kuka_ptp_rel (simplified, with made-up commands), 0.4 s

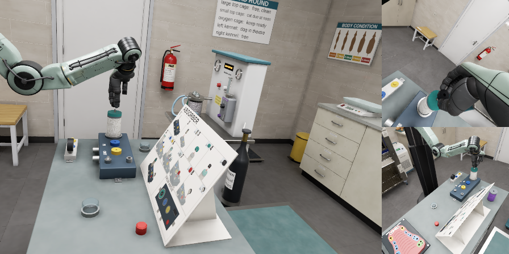R joints -37 37 81 41 -113 -73, 460 442 201, 0 0 -100, -63 78 0, 23, tips 19 35 148, 31 76 149, 8 77 150, -14 51 68. Torso joints 791. Base. Camera 1038 -528 524, -23 92 -33, 95 29 15

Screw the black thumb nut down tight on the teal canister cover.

PTP_REL {A1 -0.12, A2 -0.05, A3 -1.03, A4 -0.26, A5 0.62, A6 -0.72}
GRIP(8.1)
